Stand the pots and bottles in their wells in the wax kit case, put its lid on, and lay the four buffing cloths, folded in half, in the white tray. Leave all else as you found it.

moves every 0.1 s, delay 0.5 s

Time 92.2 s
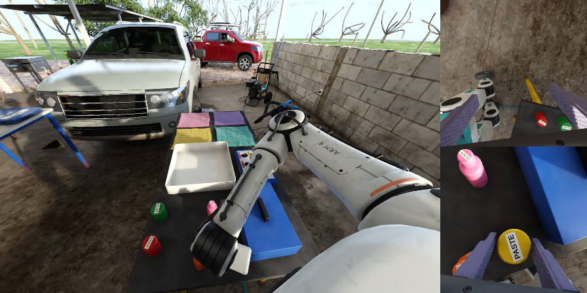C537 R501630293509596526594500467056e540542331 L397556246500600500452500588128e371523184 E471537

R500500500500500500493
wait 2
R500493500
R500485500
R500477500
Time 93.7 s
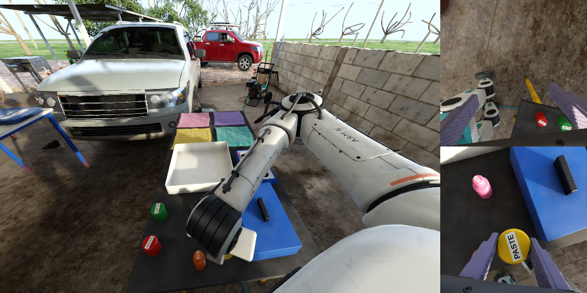C537 R502609295509596526595500468055e547529332 L397556246500600500452500588128e372523184 E471537

R515494542501493500500
R515494541501493500500
R516495541501494500500
R516497541500495500500
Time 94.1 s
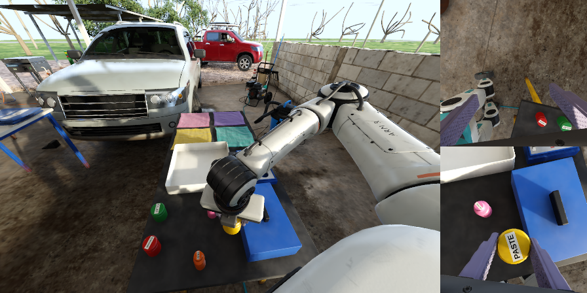C537 R509604314506596526597500478055e569526330 L397557246500600500452500588128e371523184 E471537

R516498541500496499500e521500489
R516499541501496499500e518499490
R517499542501496500500e517502490
R517500541501497500500e514504492
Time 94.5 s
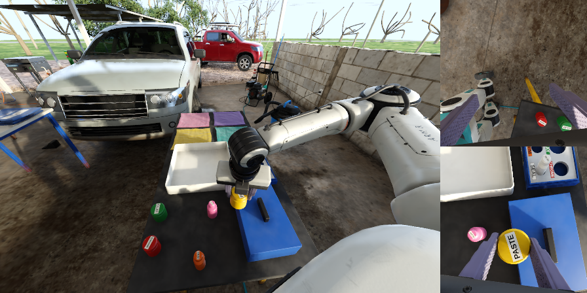C537 R515602330503596527599500486055e586527324 L397557246500600500452500588128e371523184 E471537

R517500541501497500500e507502495
R517500541500496500500
R516499541500496500500
R516499541501497500500
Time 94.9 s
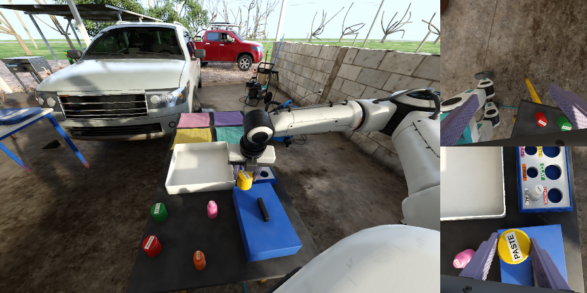C537 R522601348502596527600500493055e595527319 L397556246500600500452500588128e371523184 E471537

R517500541501497500500
R517500541501496500500
R516499541501496500500
R516499541501497500500
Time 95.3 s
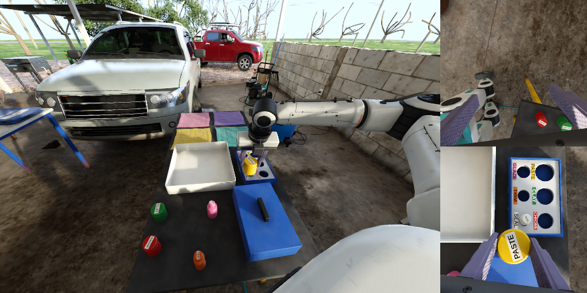C537 R530601366500597526600500498055e598528318 L397556246500600500452500588128e371523184 E471537

R516499541501497499500e487499508
R516500541501496499500e484497509
R516502540501497500500
R515505538501497500500
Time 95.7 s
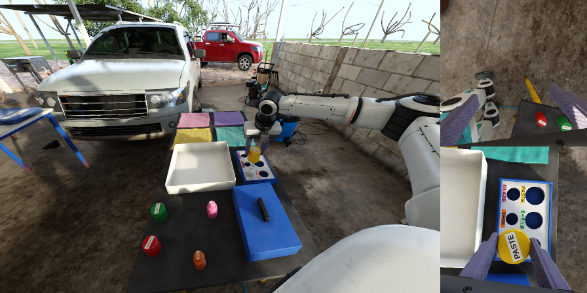C537 R537602385499596527600500503055e596529319 L397556246500600500452500588128e371523184 E471537

R511517530
R506528522
R502532514
R501530508
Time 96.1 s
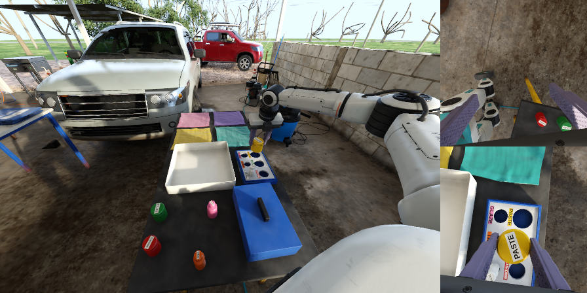C537 R544602403498596527600500508055e589529323 L397556246500600500452500588128e371523184 E471537

R500524504
R499516501
R500508500
hold
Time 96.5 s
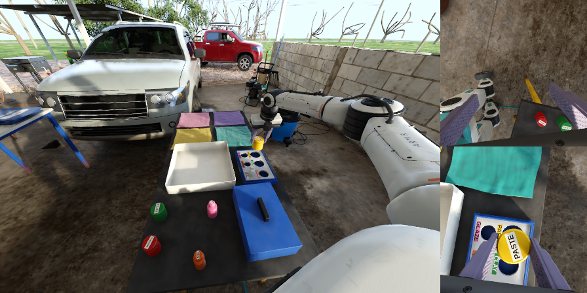C537 R548612413497596527599500510055e580534327 L397556246500600500452500588128e371523184 E471537

hold
hold
R500501500
R499503500
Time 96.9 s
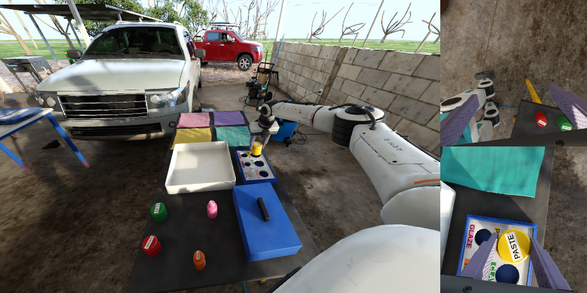C537 R548620414498596527600500510055e578538328 L397556246500600500452500588128e371523184 E471537

R499505500
R499505500
R499505500
R499505499
R500505499
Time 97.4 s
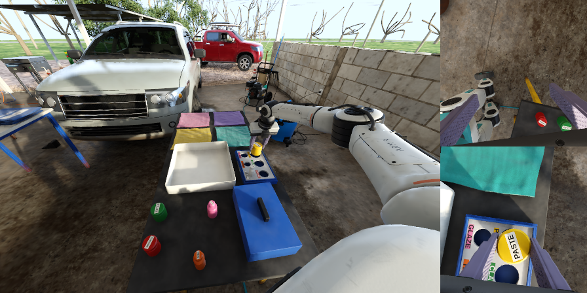C537 R548621414498596527600500510055e577539328 L397556246500600500452500588128e371523184 E471537

R501505500
R500506500
R500506500
R500505500
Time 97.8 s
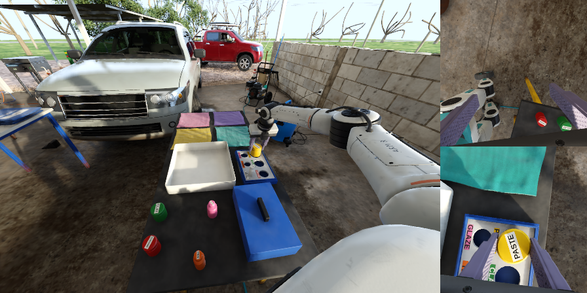C537 R547623414497596527600500510055e577540328 L397556246500600500452500588128e371523184 E471537

R500504500
R500505500
R500505500
R500505500
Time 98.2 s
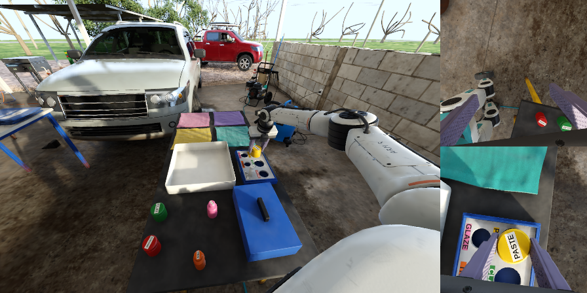C537 R547626414498596527600500510055e576541328 L397556246500600500452500588128e371523184 E471537

R500505500e497499501
R500500500
hold
hold
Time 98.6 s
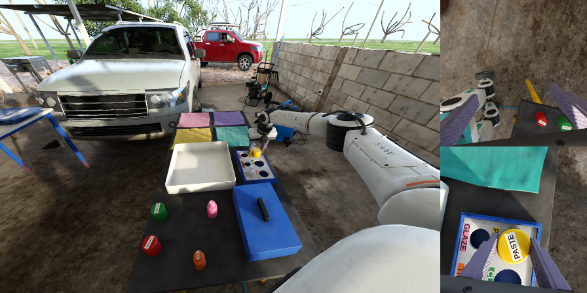C537 R547628414498596527600500510055e575543328 L397556246500600500452500588128e371523184 E471537

hold
hold
hold
R500500500500500500515
